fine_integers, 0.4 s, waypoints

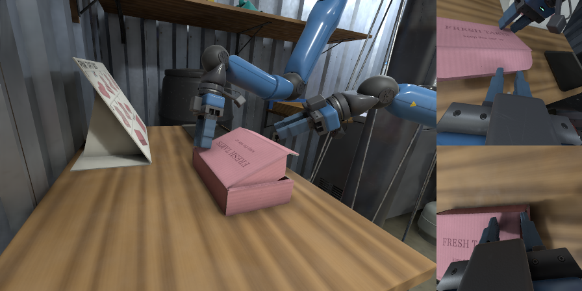R 595 -159 897, 25 23 -94, -9 -96 -26, 40. L 423 -52 947, 65 -58 -50, -52 -81 27, 22. Base. Camera 834 296 1068, -51 -80 -32, -85 52 7
59525,-15941,89679,-28685,1780,-3453,3983,42262,-5211,94682,23069,-4833,11883,2171,0,0,0

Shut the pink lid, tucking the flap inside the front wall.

59313,-15789,88708,-28743,1801,-3368,3971,42602,-5488,94443,23027,-4831,11929,2171,14,10,2
